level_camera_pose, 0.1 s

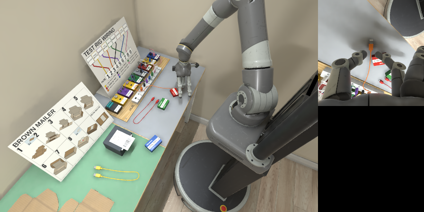R 147 919 842, 0 100 0, 15 0 -99, 22, tips 0 -23 176, 30 123 158, 0 22 178, -30 124 157. Base. Camera 1777, 0 82 58, 100 0 0
R537730461500600500515500401022t500500500i500500500m500500500r500500500 B500500500

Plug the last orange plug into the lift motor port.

R537735461500600501516500401022i500502499
